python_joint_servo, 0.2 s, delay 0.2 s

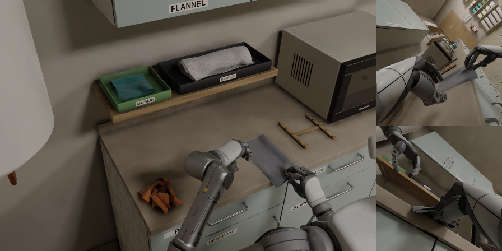R joints 4 19 -40 103 -112 -35 121, 554 -25 21, 95 23 -23, 22 6 97, 0, tips 17 40 136, 25 55 136, 8 57 137, -11 52 132. L joints 19 39 -9 133 65 -62 -10, 572 155 101, 35 -40 -85, -42 74 -53, 35, tips 14 -25 134, 25 -76 135, 7 -76 135, -11 -77 131. Torso joints 663. Base. Camera -330 543 996, 78 -18 -61, -23 -97 -1
right.servo_j([0.062, 0.325, -0.700, 1.799, -1.959, -0.609, 2.118])
right.gripper.move(0.000)
right.move_thumb(0.017, 0.040, 0.136)
right.move_index(0.025, 0.055, 0.136)
right.move_middle(0.008, 0.057, 0.137)
right.move_ring(-0.011, 0.052, 0.132)
left.servo_j([0.334, 0.681, -0.151, 2.321, 1.137, -1.084, -0.177])
left.gripper.move(0.035)
left.move_thumb(0.014, -0.025, 0.134)
left.move_index(0.025, -0.076, 0.135)
left.move_middle(0.007, -0.076, 0.135)
left.move_ring(-0.011, -0.077, 0.131)
torso.move(0.663)
base.move(0.000, 0.000, 0.000)

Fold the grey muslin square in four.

right.servo_j([-0.025, 0.163, -0.687, 2.029, -1.162, -0.512, 1.161])
right.move_thumb(0.020, 0.064, 0.127)
right.move_index(0.022, 0.042, 0.131)
right.move_middle(0.006, 0.048, 0.132)
left.servo_j([0.337, 0.680, -0.153, 2.320, 1.136, -1.085, -0.175])
left.move_ring(-0.011, -0.076, 0.131)
